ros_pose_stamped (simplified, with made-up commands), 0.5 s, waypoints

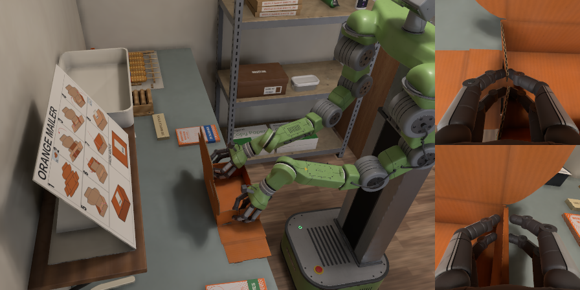R 645 -68 835, 87 -6 -49, 4 -98 20, 14, tips 18 -19 145, 18 11 143, -18 6 140, -18 -27 145. L 590 164 807, 59 1 -81, 4 -100 1, 0, tips 19 4 146, 18 -9 146, -18 -7 145, -18 7 145. Base. Camera 856 988 1889, -16 -74 -66, -98 19 3
right_pose: {position: {x: 0.6446, y: -0.0677, z: 0.8346}, orientation: {x: 0.861, y: 0.069, z: 0.498, w: 0.075}}
right_gripper: {position: 0.0144}
right_thumb: {thumb_x: 0.0184, thumb_y: -0.0191, thumb_z: 0.1454}
right_index: {index_x: 0.0184, index_y: 0.0114, index_z: 0.1428}
right_middle: {middle_x: -0.0184, middle_y: 0.0055, middle_z: 0.1402}
right_ring: {ring_x: -0.0184, ring_y: -0.0274, ring_z: 0.1451}
left_pose: {position: {x: 0.5901, y: 0.1644, z: 0.8074}, orientation: {x: -0.951, y: -0.019, z: -0.310, w: 0.000}}
left_gripper: {position: 0.0000}
left_thumb: {thumb_x: 0.0193, thumb_y: 0.0043, thumb_z: 0.1459}
left_index: {index_x: 0.0184, index_y: -0.0091, index_z: 0.1457}
left_middle: {middle_x: -0.0184, middle_y: -0.0065, middle_z: 0.1454}
left_ring: {ring_x: -0.0184, ring_y: 0.0065, ring_z: 0.1455}
base: {forward: 0.0000, left: 0.0000, turn_left: 0.000}

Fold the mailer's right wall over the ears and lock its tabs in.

right_pose: {position: {x: 0.6429, y: -0.0628, z: 0.8218}, orientation: {x: 0.861, y: 0.027, z: 0.505, w: 0.050}}
right_gripper: {position: 0.0152}
right_thumb: {thumb_x: 0.0184, thumb_y: -0.0171, thumb_z: 0.1464}
right_index: {index_x: 0.0184, index_y: 0.0144, index_z: 0.1468}
right_middle: {middle_x: -0.0184, middle_y: 0.0125, middle_z: 0.1462}
right_ring: {ring_x: -0.0184, ring_y: -0.0300, ring_z: 0.1462}
left_pose: {position: {x: 0.5889, y: 0.1643, z: 0.7998}, orientation: {x: -0.950, y: -0.020, z: -0.311, w: 0.000}}
left_thumb: {thumb_x: 0.0182, thumb_y: -0.0103, thumb_z: 0.1379}
left_index: {index_x: 0.0184, index_y: 0.0146, index_z: 0.1329}
left_middle: {middle_x: -0.0184, middle_y: 0.0152, middle_z: 0.1347}
left_ring: {ring_x: -0.0184, ring_y: -0.0159, ring_z: 0.1342}
base: {forward: 0.0000, left: -0.0001, turn_left: -0.001}
